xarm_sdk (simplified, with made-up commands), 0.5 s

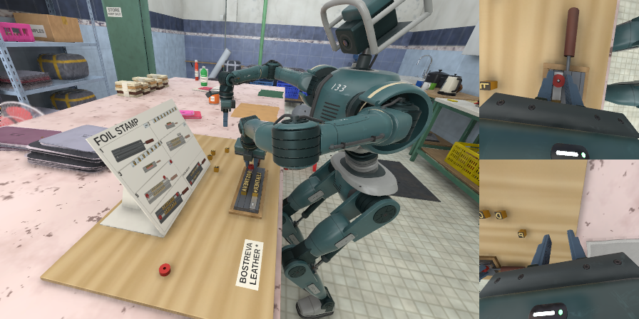R 452 -321 119, 0 0 -100, 0 -100 0, 32. L 351 -20 56, -15 -40 -90, -93 37 0, 22. Base. Camera 478 714 480, -9 -87 -48, -100 7 6
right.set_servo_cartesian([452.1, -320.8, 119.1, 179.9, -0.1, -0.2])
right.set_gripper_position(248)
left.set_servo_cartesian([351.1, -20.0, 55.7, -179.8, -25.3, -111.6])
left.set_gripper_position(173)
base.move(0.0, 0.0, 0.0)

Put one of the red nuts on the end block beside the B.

right.set_servo_cartesian([452.1, -320.6, 119.4, 179.9, -0.1, -0.2])
left.set_servo_cartesian([351.5, -18.8, 54.7, -179.4, -24.9, -112.4])
left.set_gripper_position(291)
base.move(0.2, 0.1, 0.0)
